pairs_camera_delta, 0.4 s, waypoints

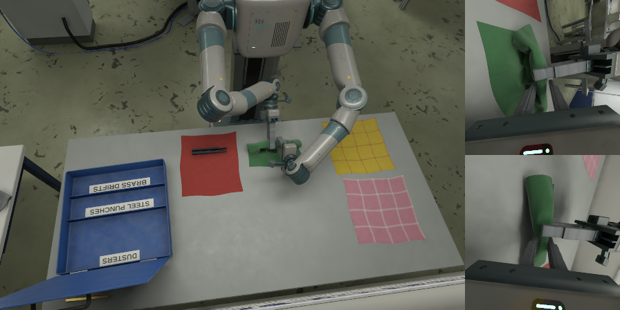R 175 -43 1283, 6 96 27, 11 26 -96, 25. L 211 -53 1285, -12 -46 88, -4 -88 -47, 35. Base. Camera 2045, 4 -45 -89

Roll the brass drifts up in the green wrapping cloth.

R: position x=+1 y=-2 z=+2 rotation rx=+3.4 ry=-0.2 rz=+0.3 grip=-10 | L: position x=+22 y=+13 z=-35 rotation rx=-5.4 ry=+0.6 rz=+0.2 grip=+6
